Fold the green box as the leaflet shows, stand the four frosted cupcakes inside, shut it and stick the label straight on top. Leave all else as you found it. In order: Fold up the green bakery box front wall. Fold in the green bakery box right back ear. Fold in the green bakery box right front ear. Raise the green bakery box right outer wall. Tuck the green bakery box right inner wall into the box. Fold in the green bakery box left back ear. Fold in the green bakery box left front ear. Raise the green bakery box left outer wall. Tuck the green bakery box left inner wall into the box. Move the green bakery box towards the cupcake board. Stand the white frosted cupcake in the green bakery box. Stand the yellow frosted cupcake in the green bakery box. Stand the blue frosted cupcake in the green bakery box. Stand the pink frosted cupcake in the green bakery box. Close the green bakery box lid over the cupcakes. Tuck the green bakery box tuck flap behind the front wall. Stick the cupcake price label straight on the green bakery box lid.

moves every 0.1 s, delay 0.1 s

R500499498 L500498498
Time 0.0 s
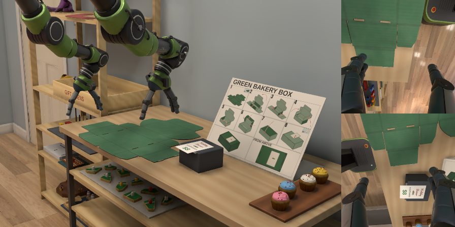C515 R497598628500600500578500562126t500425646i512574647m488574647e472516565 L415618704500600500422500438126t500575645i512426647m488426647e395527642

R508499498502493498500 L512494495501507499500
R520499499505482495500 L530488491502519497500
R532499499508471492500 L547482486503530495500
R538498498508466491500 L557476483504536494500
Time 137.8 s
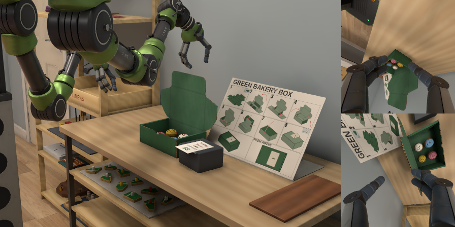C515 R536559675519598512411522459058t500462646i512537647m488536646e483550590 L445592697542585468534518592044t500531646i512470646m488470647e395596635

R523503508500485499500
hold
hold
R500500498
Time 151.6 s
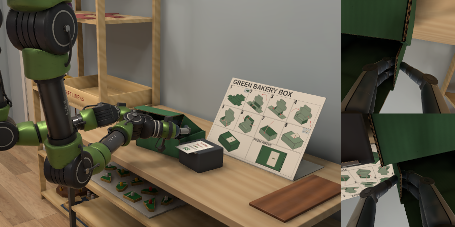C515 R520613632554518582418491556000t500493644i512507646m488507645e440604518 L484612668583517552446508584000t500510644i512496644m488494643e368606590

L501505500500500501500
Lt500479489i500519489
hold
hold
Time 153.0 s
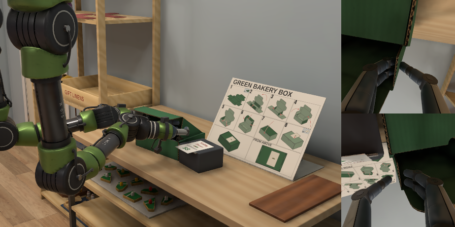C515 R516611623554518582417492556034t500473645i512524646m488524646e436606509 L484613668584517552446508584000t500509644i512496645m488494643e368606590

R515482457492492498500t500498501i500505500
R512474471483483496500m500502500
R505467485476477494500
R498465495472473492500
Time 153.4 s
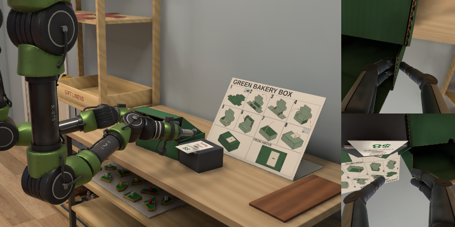C515 R520606609547524585413497550055t500463645i512535647m488535646e431606499 L484613668583517552446508584000t500509644i512496645m488494643e368606590

R490466505469472490500
R480469518466471490500 Li500521487
R473471531463471490500
R469473541461471491500
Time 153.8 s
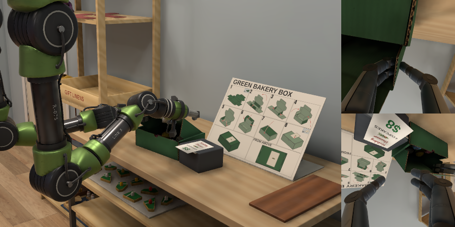C515 R518596609525550583403516520055t500463646i512535647m488535646e436606506 L484613668583517552446508584000t500509644i512496645m488494643e368606590

R470474548460471492500
R473476552459471493500
R476478555459471494500
R477482557460471495500 Li500521486m500508498
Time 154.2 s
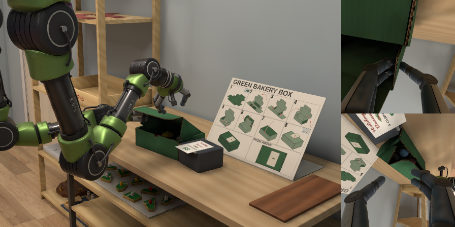C515 R508589624508580559405525479055t500463646i512535647m488535646e450600529 L484613668583517553446508584000t500509644i512496645m488494643e368606590

R477488559461470496500
R475495561463469495500
R476504553469472495500
R481518533481481495500
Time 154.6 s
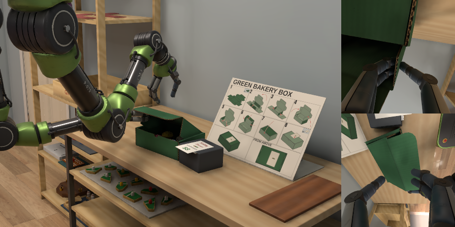C515 R501585643499598518420510440055t500463646i512535647m488535646e459583558 L484613668583517552446508584000t500509644i512496644m488494644e368606590

R488528513493490495500
R494532500501497496500
R497526496504499496500
R499517497 Lt500481490i500522485
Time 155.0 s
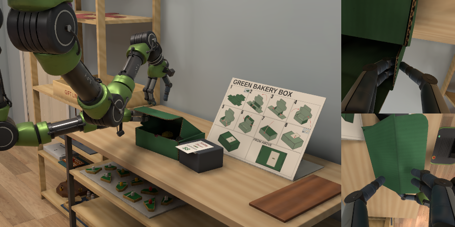C515 R496592651503600502432503427055t500463646i512535647m488535646e456578565 L484613668584517552446508584000t500509644i512496644m488494644e368606590

hold
hold
hold
hold
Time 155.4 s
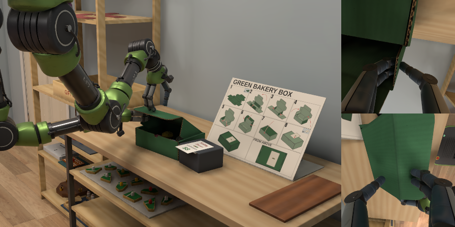C515 R496597650505600505432507427055t500463646i512535647m488535646e455582562 L484613668584517552446508584000t500509644i512496644m488494644e368606590

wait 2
L499502500t500488495i500514492m500505499
L499501499t500498499i500503499m500501500
L497500499t500501500i500499500m500499500
L494499498t500503500i500498500m500497500
L486497495t500503500i500497500m500497500
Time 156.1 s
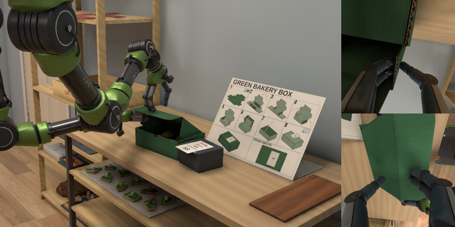C515 R496597650505600505432507427055t500463646i512535647m488535646e455582562 L484613668583517552446508584001t500511644i512494645m488492644e368606590

L478494490t500507500i500491500m500493500
L468492488t500510500i500484500m500486501
L462493489498501500500t500510501i500483501m500484502
R499500499 L462501497490506503500i500485500m500486501
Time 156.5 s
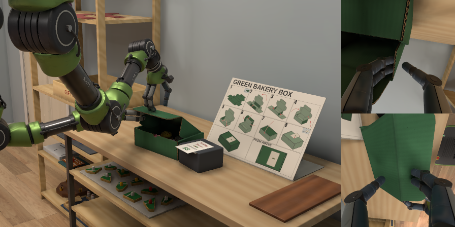C515 R496597650505600505432507427055t500463646i512535647m488535646e455582562 L476611666583518552446508584020t500519644i512482646m488481645e362606587

L467508505481512505500i500492500m500494501
L478511510474515507500i500500501m500501500
Ri500501500 L488510510470515509500i500504500m500504500
L499507508468514510500i500505500
